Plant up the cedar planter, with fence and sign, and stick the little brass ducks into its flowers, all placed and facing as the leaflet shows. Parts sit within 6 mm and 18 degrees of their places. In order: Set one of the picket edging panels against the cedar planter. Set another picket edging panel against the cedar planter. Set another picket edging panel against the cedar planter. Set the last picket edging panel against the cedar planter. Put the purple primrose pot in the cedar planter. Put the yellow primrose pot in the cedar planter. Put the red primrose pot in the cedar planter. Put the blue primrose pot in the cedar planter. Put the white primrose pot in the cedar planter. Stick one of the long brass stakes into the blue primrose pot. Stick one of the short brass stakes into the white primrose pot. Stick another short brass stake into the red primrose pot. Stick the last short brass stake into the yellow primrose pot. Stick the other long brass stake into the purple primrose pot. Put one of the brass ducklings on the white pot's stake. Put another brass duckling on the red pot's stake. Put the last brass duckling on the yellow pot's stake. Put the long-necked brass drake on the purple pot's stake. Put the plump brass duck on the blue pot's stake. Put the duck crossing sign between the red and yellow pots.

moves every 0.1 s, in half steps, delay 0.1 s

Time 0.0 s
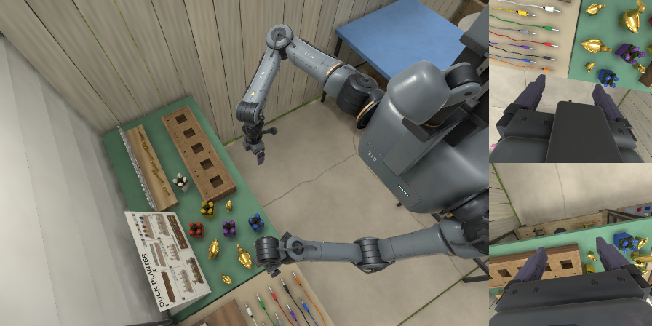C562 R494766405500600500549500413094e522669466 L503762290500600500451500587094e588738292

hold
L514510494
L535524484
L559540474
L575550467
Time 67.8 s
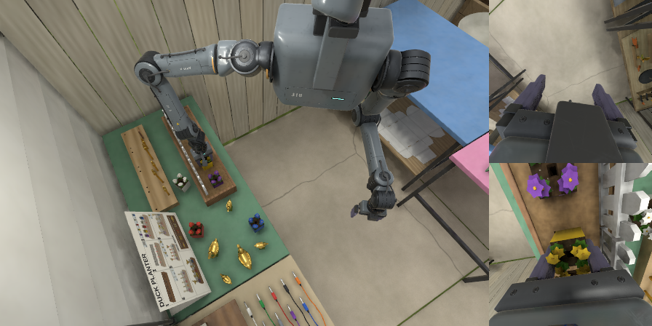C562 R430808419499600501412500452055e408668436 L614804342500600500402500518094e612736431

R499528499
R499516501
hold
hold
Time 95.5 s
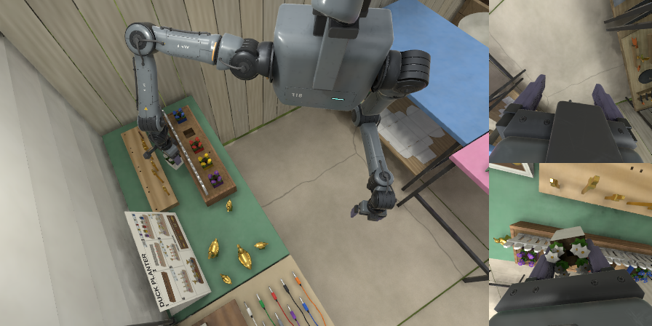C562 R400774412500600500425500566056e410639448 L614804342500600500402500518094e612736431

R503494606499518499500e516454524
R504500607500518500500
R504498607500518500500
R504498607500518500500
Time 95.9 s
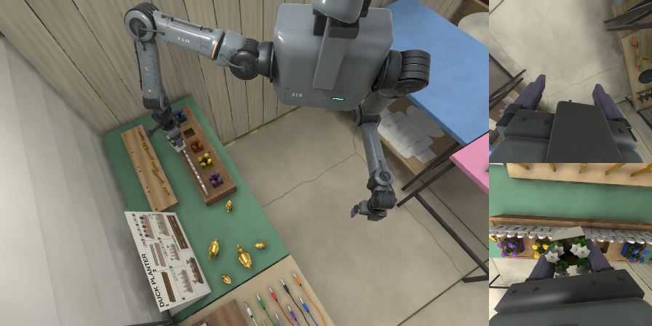C562 R401773436500600499435501576056e413630452 L614804342500600500402500518094e612736431

R504500607500520500500
R504504607500520500500
R503512603501518501500
R504542582501514501500
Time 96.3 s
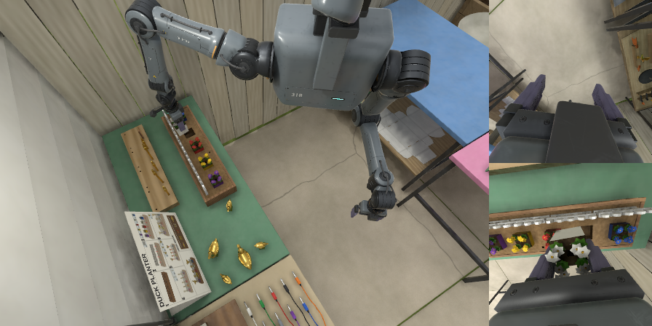C562 R402774459500600499447500585056e414630454 L614804342500600500402500518094e612736431

R504576557500510500500
R503592534
R502586518500502500500
R500564508501502501500
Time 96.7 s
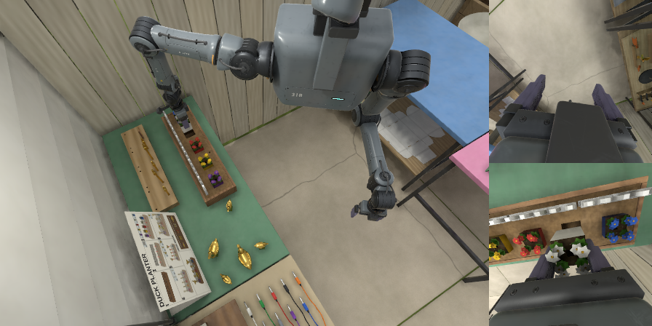C562 R402792468501600499451501587056e409649450 L614804342500600500402500518094e612736431

R499540504
R499520501
R500510500
R499504501
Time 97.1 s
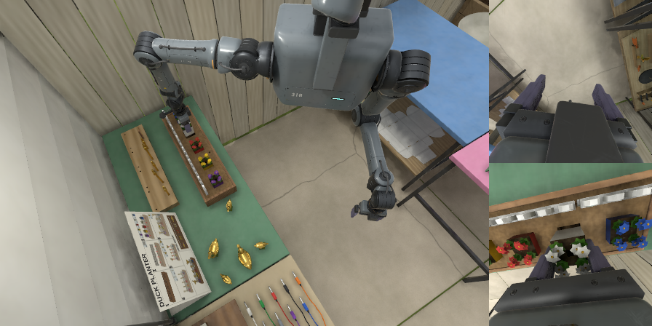C562 R402799469500600500451500587056e409656449 L614804342500600500402500518094e612736431

hold
hold
hold
R501510499
R501520501499500499500
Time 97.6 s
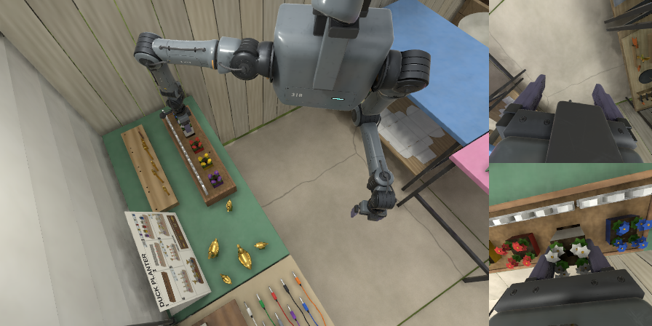C562 R402799469500600500451500587056e409657449 L614804342500600500402500518094e612736431

R501522501
R500522500499502501500
R499530499
R500536500
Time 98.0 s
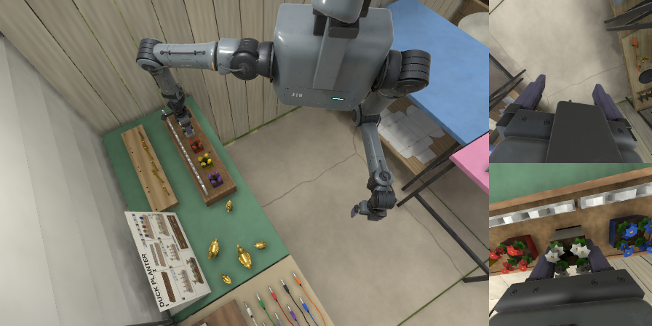C562 R402805469500600499452501588056e409664447 L614804342500600500402500518094e612736431

R500534500
R499528501
R499516501
hold
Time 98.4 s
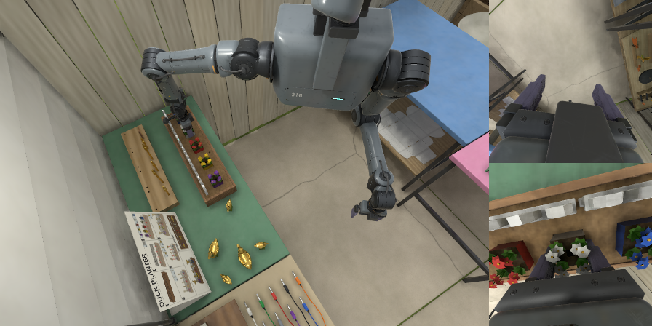C562 R402812469500600499452501588057e410670446 L614804342500600500402500518094e612736431

hold
R500502500500500500516
hold
hold
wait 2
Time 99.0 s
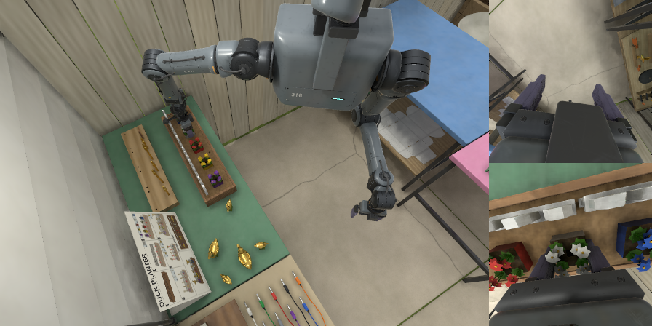C562 R402812469500600499452501588064e410671446 L614804342500600500402500518094e612736431

hold
R500496500
R500478500
R500456500
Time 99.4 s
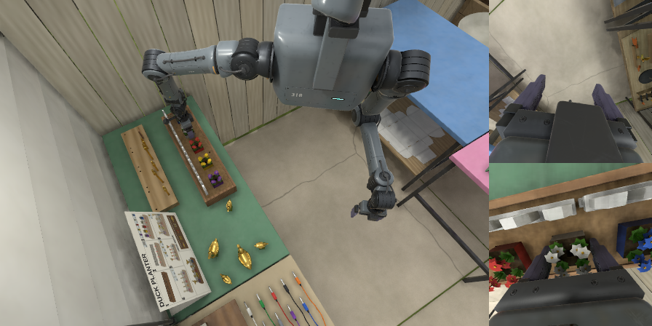C562 R403811469500600499452501588072e409668446 L614804342500600500402500518094e612736431

R497436500
R499426499
R500438500
R501458501
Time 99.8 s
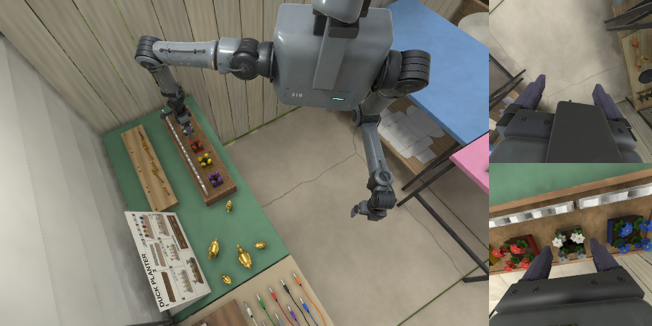C562 R402797469499600499452501588072e409653449 L614804342500600500402500518094e612736431

R503478500e503474508
Re503490511
hold
hold
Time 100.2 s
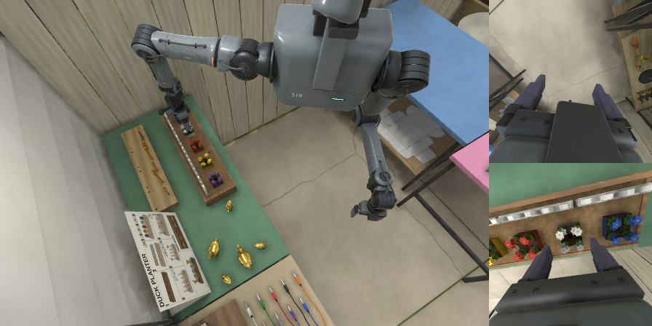C562 R403793469500600499452501588072e409650451 L614804342500600500402500518094e612736431

B499499500
B492494500
B481485500
B470476500
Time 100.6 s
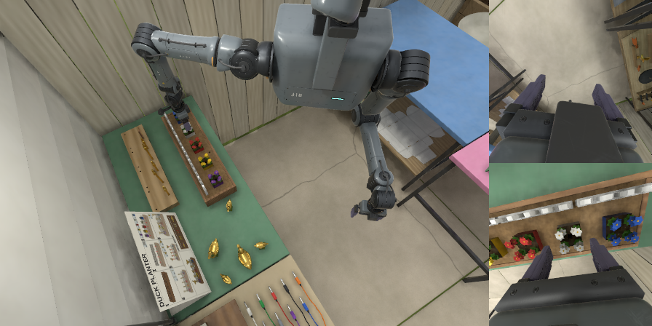C562 R402793471500600499452501588072e407650456 L614804344500600500402500518094e610736436

B464471499
B464471499
B472477500
B484487500
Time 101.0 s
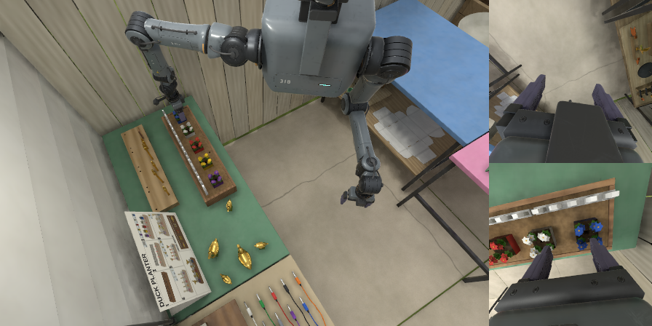C562 R392793490500600499452501588072e398650472 L603804362500600500402500518094e601736452

hold
hold
hold
hold
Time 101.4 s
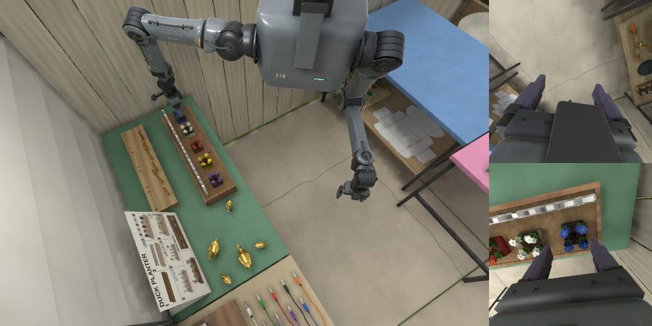C562 R391793491500600499452501588072e397650474 L602804364500600500402500518094e600736454

hold
hold
hold
hold
